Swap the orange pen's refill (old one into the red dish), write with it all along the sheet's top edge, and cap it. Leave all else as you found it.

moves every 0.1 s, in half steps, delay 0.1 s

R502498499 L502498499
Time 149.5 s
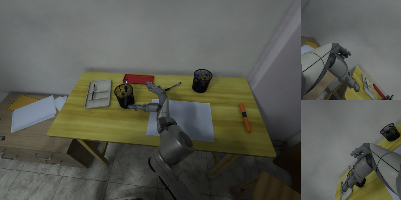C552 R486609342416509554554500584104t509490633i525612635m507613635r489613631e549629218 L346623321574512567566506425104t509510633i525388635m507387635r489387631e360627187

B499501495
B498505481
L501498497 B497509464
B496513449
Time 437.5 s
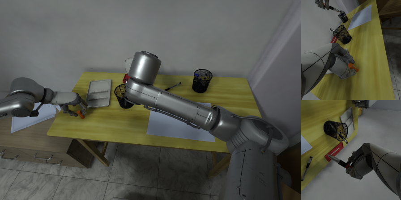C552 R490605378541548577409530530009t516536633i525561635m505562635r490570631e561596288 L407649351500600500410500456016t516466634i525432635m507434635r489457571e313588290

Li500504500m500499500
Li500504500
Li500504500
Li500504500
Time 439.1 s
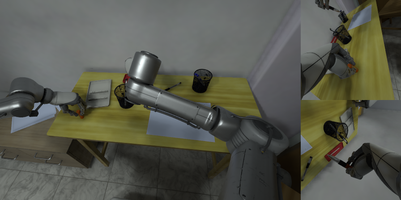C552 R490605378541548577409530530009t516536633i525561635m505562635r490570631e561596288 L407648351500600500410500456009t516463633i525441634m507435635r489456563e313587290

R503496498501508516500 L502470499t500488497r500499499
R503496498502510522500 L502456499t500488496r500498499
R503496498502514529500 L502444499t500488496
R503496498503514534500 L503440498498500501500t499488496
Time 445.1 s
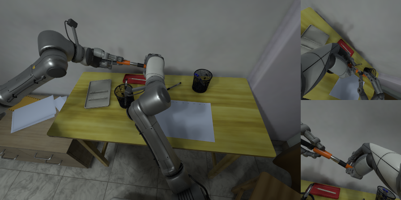C552 R492604378478563574526430567009t516536633i525561635m505562635r490570631e524642258 L465596379595531501523430432007t516462633i526442634m507435635r489453560e353599318

Lt495484494
Lt495484494
Lt495484494
Lt495484494
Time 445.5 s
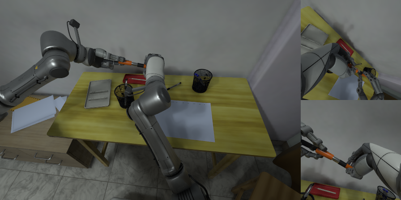C552 R492604378478563574526430567009t516536633i525561635m505562635r490570631e524642258 L466596379595531501523431432007t516462633i526442634m507435635r489453560e355600318

Lt495484494
Lt495480493i498505498m499514493
L503500498t496478492i498507498m499515493
L506500498t496477491i498507497m498516492
L511500498t496477491
L515502497t496477491
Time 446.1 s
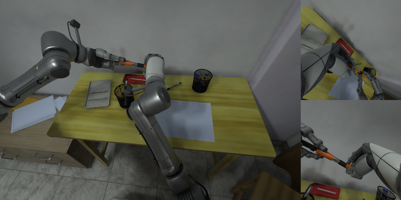C552 R492604378478563574526430567009t516536633i525561635m505562635r490570631e524642258 L466597379595531501523430432007t517462633i525443635m507435635r489453560e355600318

L519504497t496477491m500516492
L519504497t495478491
L519502497t495478491
L517502496t495478491
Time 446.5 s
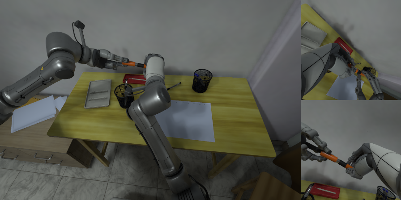C552 R492604378478563574526430567009t516536633i525561635m505562635r490570631e524642258 L470598379595531501523431432006t517462633i525443634m506436635r489453560e358601319

L515502497t495478491
L513502499t495478491i499506498
L515504497t495478491
R496496498501500502500 L514504496t494478491
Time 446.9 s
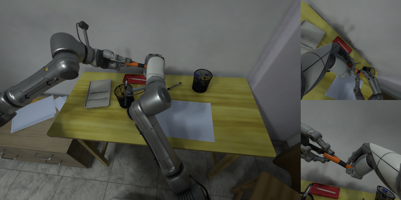C552 R493604378478563574526430567009t516536633i525561635m505562635r490570631e524642258 L473598379595531501523431432006t517462633i525443634m506436635r489453560e361601320

L514502496t494478491
L511502495t494478491
L511502495t494478491i499505498
Lt494478491
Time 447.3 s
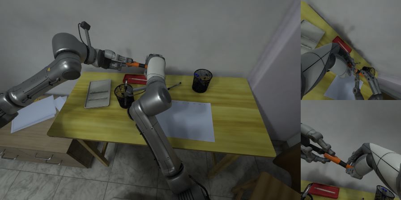C552 R493604378479563575527430567009t516536633i525561635m505562635r490570631e524642258 L474599379595531502524431432006t517462633i525444634m506436634r489453560e362602320

Lt494478491i499504498
Lt494478491
Lt493478492
L507500496t493478492
L506500494t493478492
L501500494t493478491
L498498497t493478491
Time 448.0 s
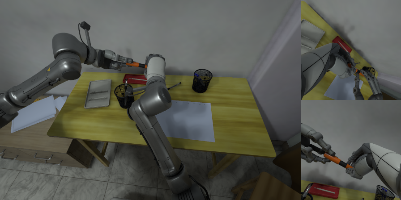C552 R493604378479563575527430567009t516536633i525561635m505562635r490570631e524642258 L474599379595531502524431432005t517462633i525444633m506436634r489453560e362602320

L495496496t493478491
L495496496t493478491
L495498496t492478491
R499498498 L496498498t492478491
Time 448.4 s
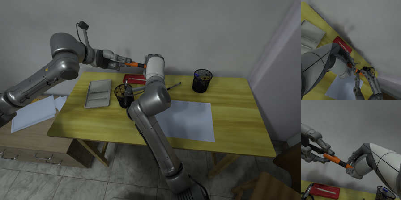C552 R492604378478563575527430567009t516536633i525561635m505562635r490570631e524642258 L472598379595531501523431432006t517462633i525444634m506436635r489453560e360601319

Lt492478491
Lt492478491
Lt492478491
Lt492478491
Lt492478491
L496496498t492478491m500517492
Lt491478491i499503499
Lt491478491
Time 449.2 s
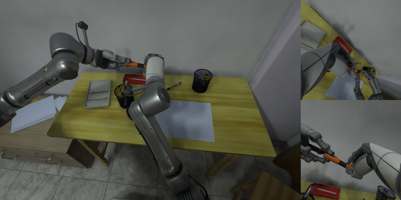C552 R492604378478563575527430567009t516536633i525561635m505562635r490570631e524642258 L472598379595531501523431432006t517462633i525444634m507435635r489453560e360601319

Lt491478491m498516492
Lt491478491
Lt491478491m499517492
Lt494484494i499503499m500513494
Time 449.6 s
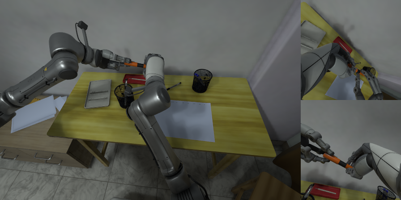C552 R492604378478563575527430566009t516536633i525561635m505562635r490570631e524642258 L472598379595531501523431432006t517462633i526444634m506435635r489453560e360601319

Lt497494498i500501499m500505498
Lt500501500i500499500m499500500
Lm500499500
L498498497i500499500
Lt500500499i500499500m500499500
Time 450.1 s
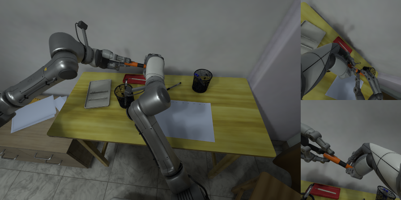C552 R492604378478563575527430567009t516536633i525561635m505562635r490570631e524642258 L472598379595531501523431432010t516464633i526442634m506434636r489453560e360601319

L499498498t500502500i500497500m500498500
Lt499507500i501489500m500493499r500501503
Lt498511501i500482501m500491500r500503506
Lt498511501i500484501m500490500r500503507
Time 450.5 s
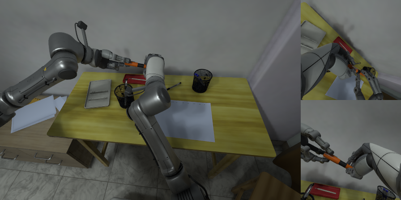C552 R492604378478563575527430567009t516536633i525561635m505562635r490570631e524642258 L471598379595531501523431432016t516467633i526438634m506430635r489453561e360601319

Lm500494500r500502507
Lm500498500
Lr500500503
hold
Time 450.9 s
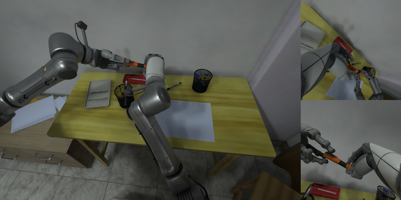C552 R492604378478563575527430567009t516536633i525561635m505562635r490570631e524642258 L471598379595531501523431432039t514477634i526422635m506421635r489457570e360601319

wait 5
L493496497
L486494497
R506500498 L475490497
R515502497 L462486496e467486493
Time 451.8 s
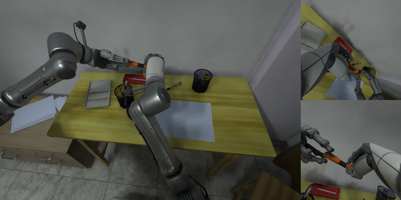C552 R492604378478563575527430567009t516536633i525561635m505562635r490570631e524642258 L470598379595531501523431432040t514478634i526422635m506421635r489457571e358601319

R529506493498504501500 L450482496e456482490
R541510490497508502500 L441480497
R554516484492514505500 L430484495
R565518479487522506500e506504487 L420486494
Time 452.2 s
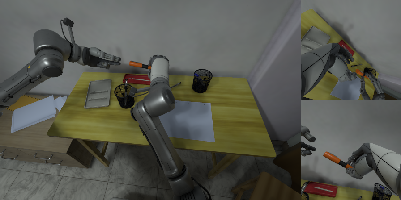C552 R498606377479564574529431567009t516536633i525561635m505562635r490570631e526643256 L460595379595531502523431432040t514478634i526422635m506421635r489457571e349598316

R569518475484528508500e508502490 L409488492
R571518473482530509500e513498494 L404490491
R571518471482532509500e518496498 L399490491
R573520472482532509500e510498501 L402490492
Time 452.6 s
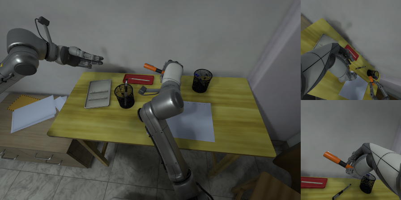C552 R513610372489571570545441567009t516536633i525561635m505562635r490570631e528643253 L441592378595531502523431432040t514478634i526422635m506421635r489457571e334595308

R573520472482532509500e499500506 L410492494
R573520472480532510500e494498509 L423492495
R573520472480532510500 L446494494
R574520471480532510500 L468494494
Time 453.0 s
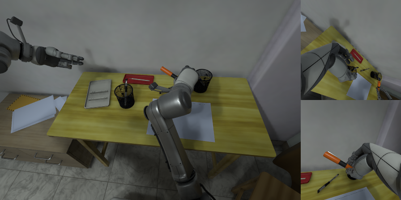C552 R529616366498579562564454561009t516536633i525561635m505562635r490570631e529643253 L421591376595530501523431432040t514478634i526422635m506421635r489457571e320589298

R575520473480532510500 L488496496
R574520474482532509500
R574520474482532509500e507490522 L502500499
R575518473482532509500e512488523
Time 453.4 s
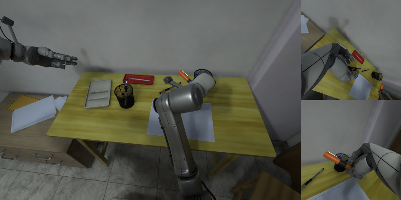C552 R545621360504586550580467550009t516536633i525561635m505562635r490570631e528643255 L417590376595531501523431432040t514478634i526422635m506421635r489457571e317588295

R575518473479532509500e512486526
R573518472479532509500e512484526
R575520473480532510500e504484528
R575520473482532509500e501484531
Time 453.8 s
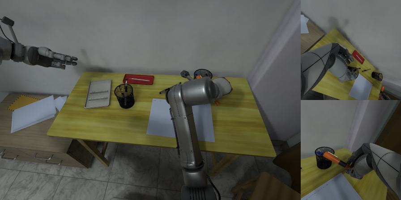C552 R560625354508593536592479534009t516536633i525561635m505562635r490570631e531640259 L417591376595531501523431432040t514478634i526422635m506421635r489457571e317588295

R574520474482532509500
R574520474482532509500
R576520475482532509500
R576520475482530509500
